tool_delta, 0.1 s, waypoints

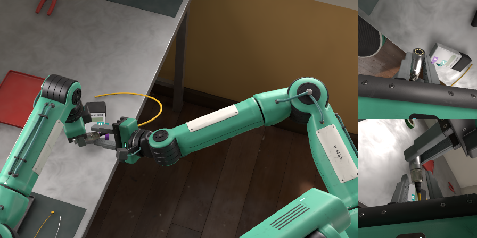R -168 1214 788, -86 35 38, -14 -86 48, 32. L -212 1209 775, 10 99 4, -30 -1 95, 22. Camera 1345, 3 82 57, 100 -4 0

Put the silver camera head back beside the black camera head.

R501500501493500494500 L501500500500500500478
